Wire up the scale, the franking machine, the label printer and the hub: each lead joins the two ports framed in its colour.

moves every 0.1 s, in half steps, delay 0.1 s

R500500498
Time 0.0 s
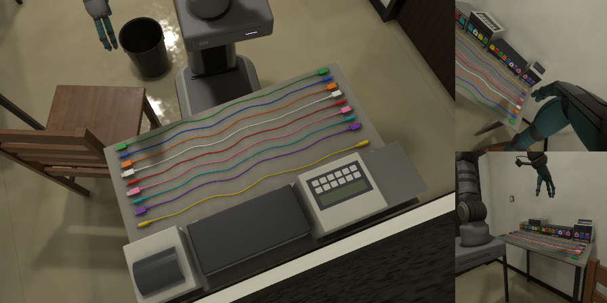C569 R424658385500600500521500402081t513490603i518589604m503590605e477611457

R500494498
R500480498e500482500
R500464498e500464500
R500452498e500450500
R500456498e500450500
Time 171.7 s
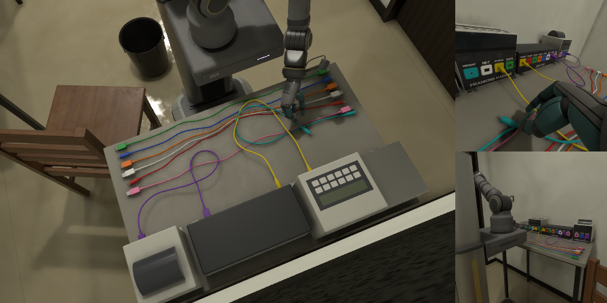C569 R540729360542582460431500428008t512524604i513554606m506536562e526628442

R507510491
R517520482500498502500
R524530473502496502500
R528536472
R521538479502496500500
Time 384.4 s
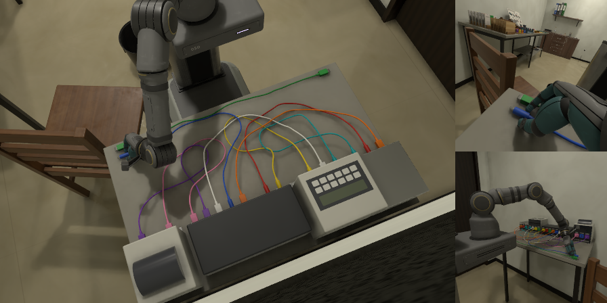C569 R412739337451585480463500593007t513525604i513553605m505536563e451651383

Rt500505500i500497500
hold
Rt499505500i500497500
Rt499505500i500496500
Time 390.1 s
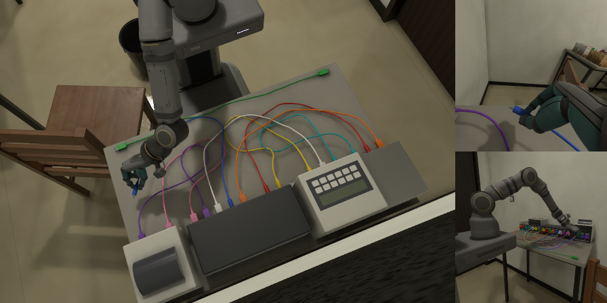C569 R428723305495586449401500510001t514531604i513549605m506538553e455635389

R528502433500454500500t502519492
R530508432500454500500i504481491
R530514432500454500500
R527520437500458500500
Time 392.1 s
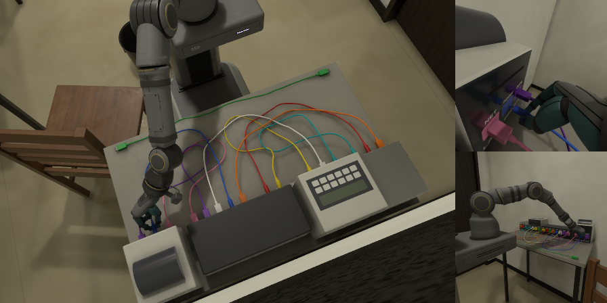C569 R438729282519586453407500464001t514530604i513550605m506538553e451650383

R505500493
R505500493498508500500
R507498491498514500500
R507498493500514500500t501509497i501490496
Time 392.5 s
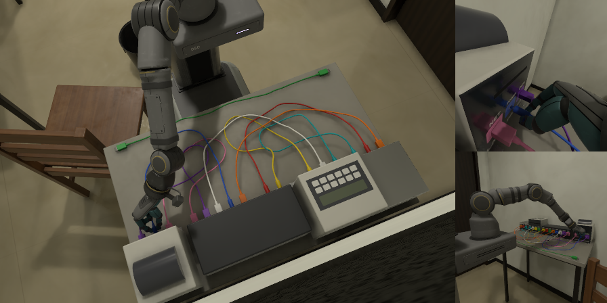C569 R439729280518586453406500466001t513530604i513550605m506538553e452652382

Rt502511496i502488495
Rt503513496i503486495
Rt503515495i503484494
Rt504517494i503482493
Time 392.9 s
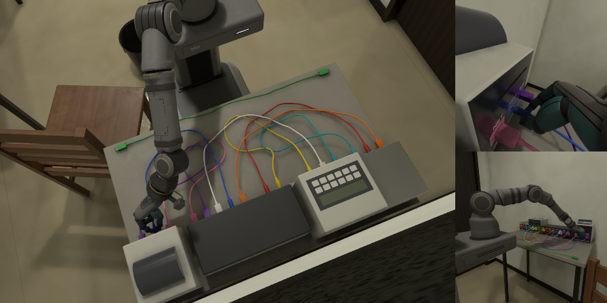C569 R439729280515587452404500471001t513531604i514550605m506538553e453653382

Rt504519493i503480491
hold
R505498493498502500500
R505498491498504500500
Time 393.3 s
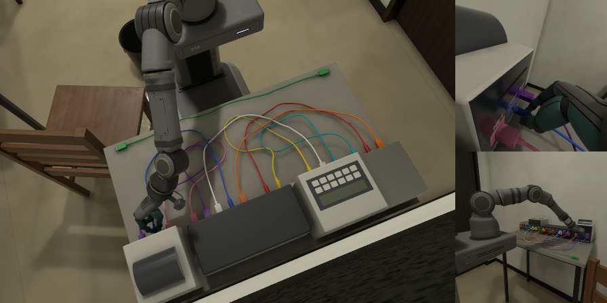C569 R439729280515586452404500471000t513531604i513549605m506538553e454654382

R506500489500504500500
R505500493498500498500t503510497i502490497
R500500498497496492500t501500500i500499500
R498498500495494489500t501499500i500501500
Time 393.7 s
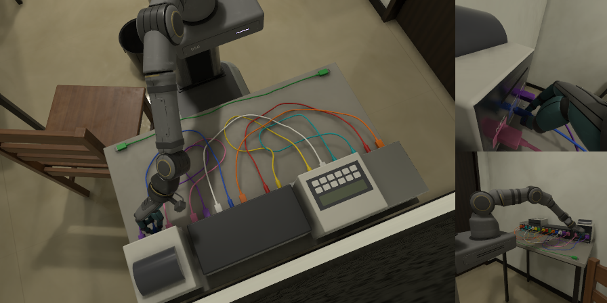C569 R440729279516586451404502472001t511531604i513551606m506538553e453654382

Rt501498500i500501500
Rt501498500i500501500
Rt501498500i500502500
Rt501494500i500505499m500498503
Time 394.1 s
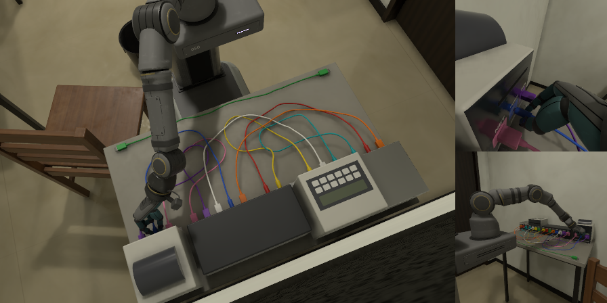C569 R440729279520585450405504470005t512528604i513553606m506538553e452653382

R500500502m500499503
Ri500502500m500500505
Rm500500505
R497498506497498492500m500501504
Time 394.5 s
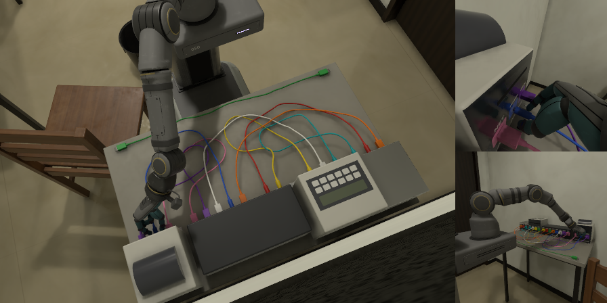C569 R439729279519585450405504470011t513523604i513556605m506537558e452653382

R494496513493496477500m500500502
R489496521489496464500m500500502
R486496526488494458500
R489496523489494464500
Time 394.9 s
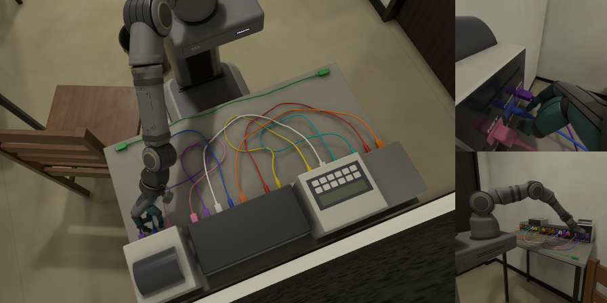C569 R439728282535577447408519467011t513523604i513556605m506537561e446648385

R492496513493496477500m500500501
hold
hold
Rm499500501
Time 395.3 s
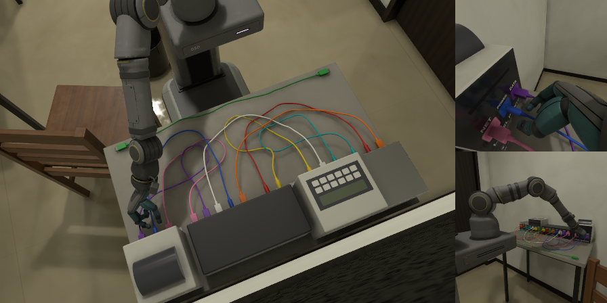C569 R438728284543571445410528465011t513523604i513556605m506537561e442647387

hold
hold
R502504500494500515500
R502506500490502531500
R504504499486500540500e590492481
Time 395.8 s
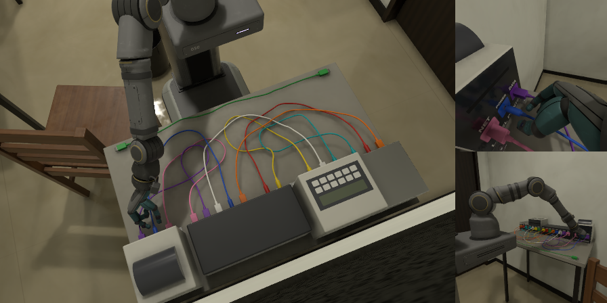C569 R438729284538573443409520464011t513523604i513556605m505537562e448645385

R502500498484500540500
R500500498486500526500
hold
hold
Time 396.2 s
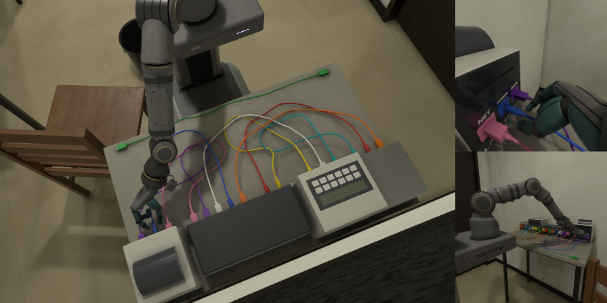C569 R438729283525574438407500463011t513523604i513556605m505537562e455646384

hold
hold
R500498498502500500500t500505500i500495500
R503498496
Rt500505500i500495500
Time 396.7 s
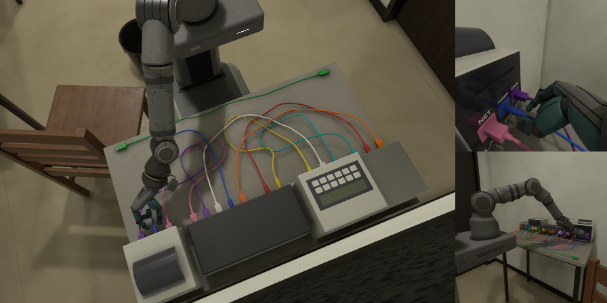C569 R438729283524574438407500464008t513525604i513554605m505537562e456646384

Rt500504500i500495500
R500498498t500504500i500495500
R501498496500502502500t500504500i501494500
R503498492500504502500t500504500i501494500
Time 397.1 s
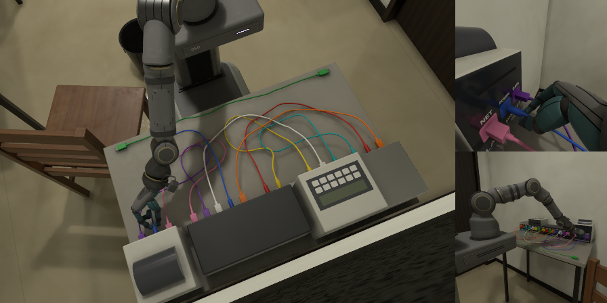C569 R438729283524575438407500464000t513530605i513548606m505537562e456646384

R507498491500506500500t500501499i500497499
R510500489500508500500t501505498i501494497m500500499
R512500488500510500500t502509497i502490496m501500497
R514500484500508500500t502507498i501492497
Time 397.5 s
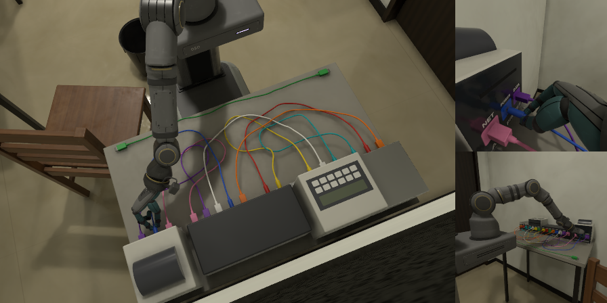C569 R438729282521575437405500468000t512531604i513547606m505537562e458648383

R515500482m500500497
R510500485m500500497
R508500487
hold
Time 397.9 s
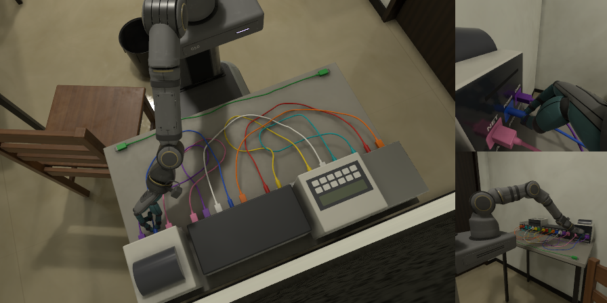C569 R439728281519575437404499471000t511532604i513548606m505537558e458649382

R510502487
Rt504505498
hold
hold
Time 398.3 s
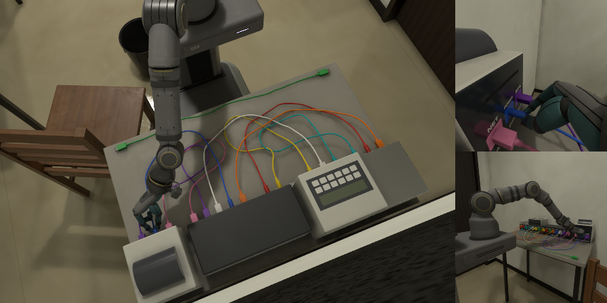C569 R439728280519575437404499471000t510531604i513548606m505537557e458649382

R505500497498496500500t504504499i501494498
R497500506498494498500t502502500i501498499
R494496511500492498500t501500500i500500499
R496490516500490500500t500499500i500500499
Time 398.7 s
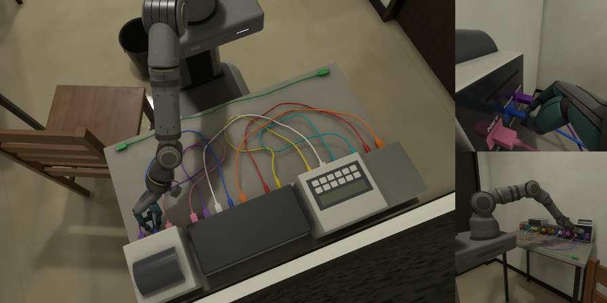C569 R439728281521575437405500468000t511531604i513549606m505537557e458647383

R511480524500484500500t499499500i499501500
R531474537500476500500t500497500i500504500m500500501
R555470554500468500500t501493500i499508500m500499503
R571470569500462500500i499506500
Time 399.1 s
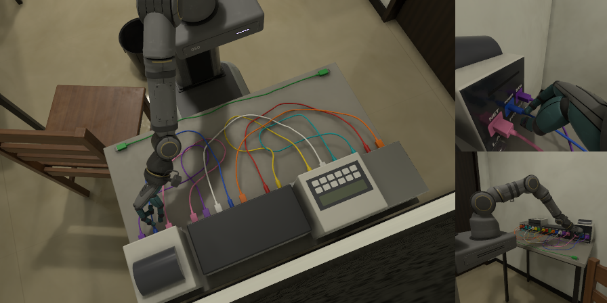C569 R443724287529575440410499456004t511528604i513552605m505537558e455639387

R583476581500460500500t501496501m500499503
R589482585500460498500t501498501i500501500m500500502
R590490590500462498500m500500502
R590494590500464498500
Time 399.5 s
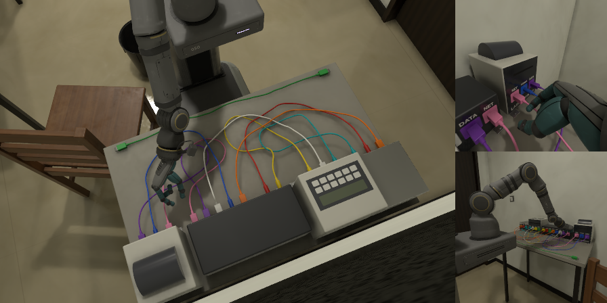C569 R456721300540574447421499439010t512523604i513555605m506536561e451630393

R590498592502464500500
R588498591502464500500
R588498591500464500500
R588498589500466500500
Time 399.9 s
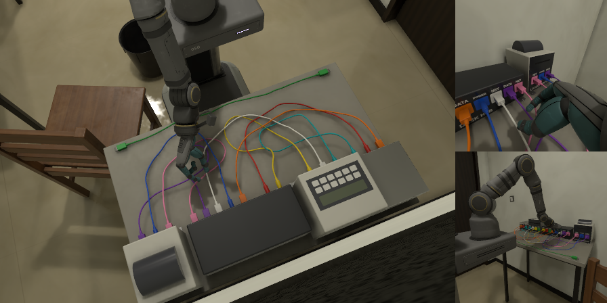C569 R472720317551575457436500423010t512523605i513555605m506536562e448624399

R588498589500466498500e495482521
R588498589500466500500e497484520
R588498587500464500500e502486516
R589498585502464500500e508486511
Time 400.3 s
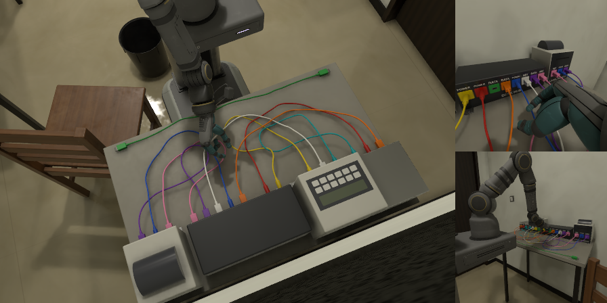C569 R488720333558575468453499412010t512523605i513555605m506536562e447620403

R593496582502464498500e515488506
R596496580500464498500e518492503
R600498575500462498500
R603500571500462500500
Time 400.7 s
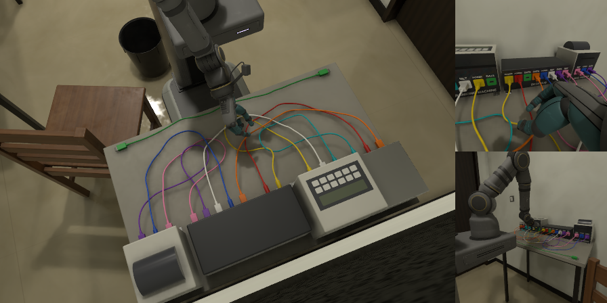C569 R508720350565575484476499403010t512523605i513555605m506536562e451618404

R603502569500464500500
R605504572500466500500
R600510575502468500500
R598514579502468500500
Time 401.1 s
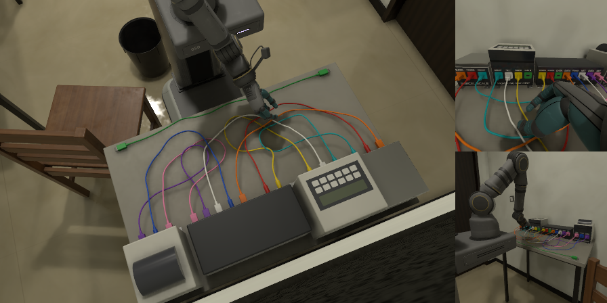C569 R526721364566575498497500400010t512523605i513555605m506536562e458619402

R591516582500468500500
R586520587500470498500
R577524594500470498500
R569528597500472500500
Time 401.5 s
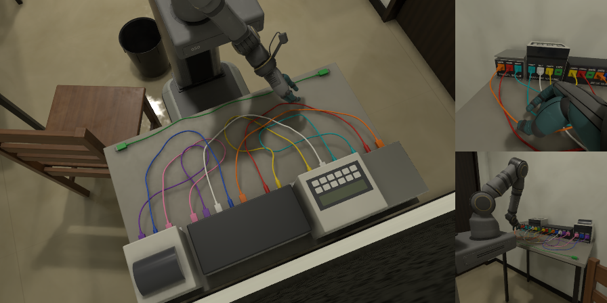C569 R542724379566575510516500401010t512523605i513555605m506536562e466623397

R557528595500472500500
R544528589500476500500
R534524574502480500500
R526518556502484500500
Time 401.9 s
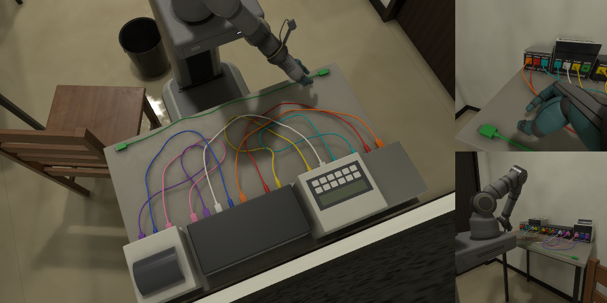C569 R551729396563575520531500405010t512523605i513555605m506536562e475629394

R516510533
hold
hold
hold
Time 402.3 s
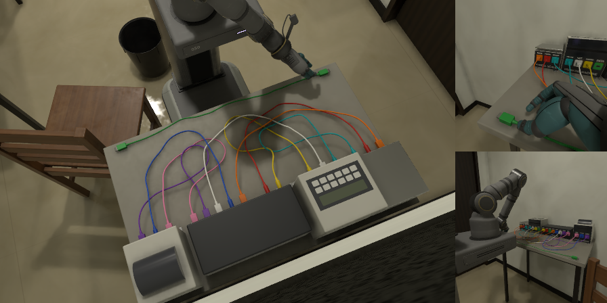C569 R553731400562575523535500406010t512523605i513555605m506536562e477630393

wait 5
R512506502
R524514503500502498500e522526489
R539522508500504498500e535538485
R543528510500506498500
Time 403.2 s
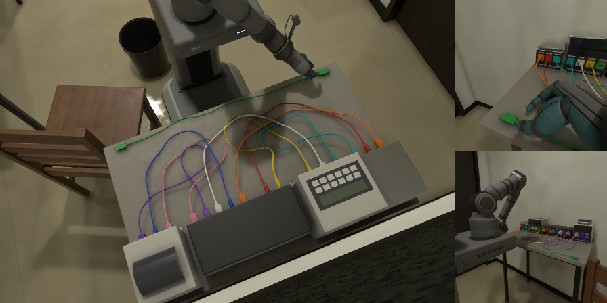C569 R557733401563574523534500406010t512523605i513555605m506536562e480634391

R533532509
R517534507
R506528501
R500520500
